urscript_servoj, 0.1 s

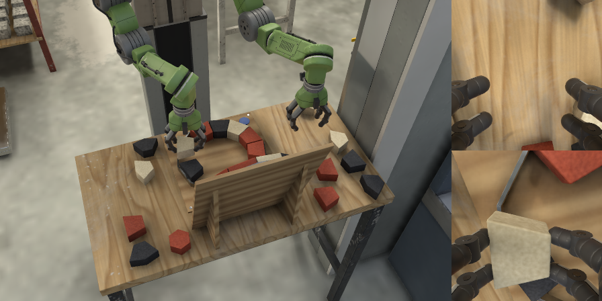R joints -15 -5 33 82 124 143 64, 461 -98 83, -1 0 -100, 26 97 -1, 47, tips 18 -37 146, 18 26 146, -18 26 146, -18 -37 146. L joints 12 2 29 77 126 139 17, 500 286 85, 0 0 -100, 13 99 0, 66, tips 18 41 146, 18 -41 146, -18 -40 146, -18 41 146. Torso joints 829. Base. Camera 1368 -289 1161, -60 21 -77, 33 94 0
servoj([-0.2565, -0.0886, 0.5695, 1.4359, 2.1609, 2.4942, 1.1090]) # right
rq_move(161) # right
set_thumb([0.018, -0.037, 0.146]) # right
set_index([0.018, 0.026, 0.146]) # right
set_middle([-0.018, 0.026, 0.146]) # right
set_ring([-0.018, -0.037, 0.146]) # right
servoj([0.2081, 0.0417, 0.5116, 1.3470, 2.2060, 2.4333, 0.2950]) # left
rq_move(122) # left
set_thumb([0.018, 0.041, 0.146]) # left
set_index([0.018, -0.041, 0.146]) # left
set_middle([-0.018, -0.040, 0.146]) # left
set_ring([-0.018, 0.041, 0.146]) # left
set_torso([0.829])
set_base([0.000, 0.000, 0.0000])

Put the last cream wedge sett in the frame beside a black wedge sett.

servoj([-0.2623, -0.0689, 0.5564, 1.4167, 2.1645, 2.4868, 1.1197]) # right
rq_move(190) # right
set_thumb([0.018, -0.016, 0.142]) # right
set_index([0.018, -0.002, 0.135]) # right
set_middle([-0.018, -0.003, 0.135]) # right
set_ring([-0.018, -0.006, 0.139]) # right
rq_move(121) # left
set_index([0.018, -0.042, 0.146]) # left
set_middle([-0.018, -0.041, 0.146]) # left
set_ring([-0.018, 0.042, 0.146]) # left
